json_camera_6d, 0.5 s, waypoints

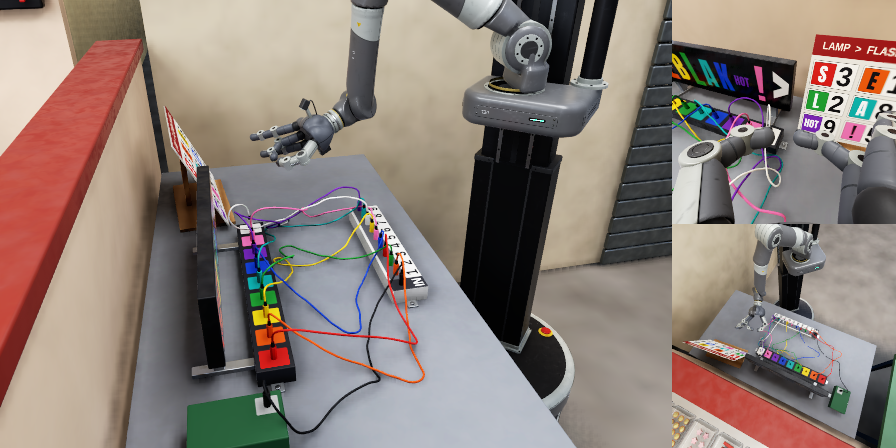R -157 -162 1433, -78 58 -22, -51 -40 76, 22, tips 0 -24 158, 30 121 160, 0 22 160, -30 124 158. Base. Camera 1535, -1 -88 -48
{"arm": {"position": [-0.157, -0.162, 1.433], "rotation": [-0.356, -0.712, -0.605, -0.508, -0.396, 0.765], "gripper": 0.022, "thumb": [0.000, -0.024, 0.158], "index": [0.030, 0.121, 0.160], "middle": [0.000, 0.022, 0.160], "ring": [-0.030, 0.124, 0.158]}, "base": [0.000, 0.000, 0.000]}

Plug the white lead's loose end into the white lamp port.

{"arm": {"position": [-0.157, -0.196, 1.418], "rotation": [-0.354, -0.713, -0.605, -0.513, -0.393, 0.763], "gripper": 0.022, "thumb": [0.000, -0.024, 0.158], "index": [0.030, 0.126, 0.156], "middle": [0.000, 0.022, 0.160], "ring": [-0.030, 0.124, 0.157]}, "base": [0.000, 0.000, 0.000]}
